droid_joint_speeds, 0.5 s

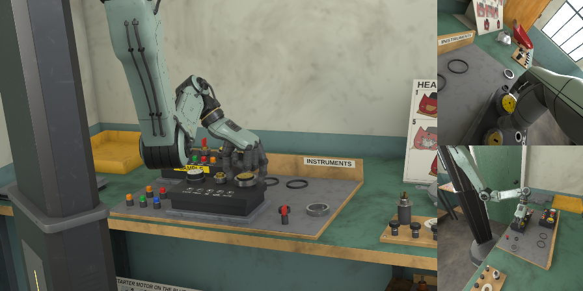R joints -50 14 89 -38 -111 96, 467 274 106, 0 0 -100, 53 -85 0, 44, tips 19 12 149, 20 99 150, 8 52 83, -13 50 73. Torso joints 815. Base. Camera -476 -1279 747, 47 83 -29, 85 -51 -9

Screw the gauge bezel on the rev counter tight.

[0.03, -0.30, 0.39, 0.05, 0.54, -0.88, 0.62, -0.001, 0.004, 0.000, 0.000, 0.000, 0.000, -0.002, 0.001, 0.006, 0.000, 0.001, 0.006, 0.000, 0.000, 0.000, 0.000]
